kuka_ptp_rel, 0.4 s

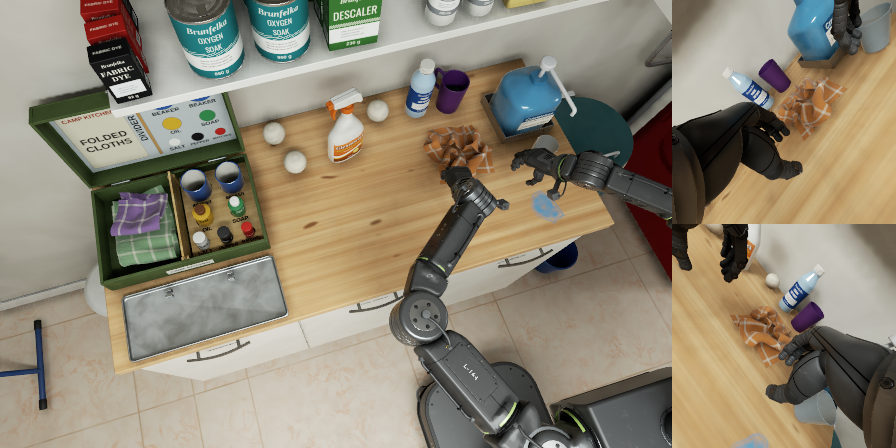R joints 84 31 -79 85 60 -63 38, 648 -84 1019, 6 3 -100, 95 32 7, 38, tips 12 14 104, 18 65 105, 4 65 105, -10 65 102, -23 66 92. L joints 96 31 -98 83 69 -54 44, 656 95 1018, 6 -2 -100, -96 29 -6, 38, tips 12 -14 105, 18 -65 106, 3 -65 105, -10 -65 102, -23 -67 92. Torso joints 719. Base. Camera 249 542 2077, 35 -11 -93, -28 -96 1

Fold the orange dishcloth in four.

R: PTP_REL {A1 -1.98, A2 -7.81, A3 0.22, A4 -15.98, A5 1.61, A6 5.06, A7 -8.19}
R: GRIP(37.5)
L: PTP_REL {A1 -4.30, A2 -8.03, A3 1.12, A4 -15.47, A5 3.33, A6 3.47, A7 -8.57}
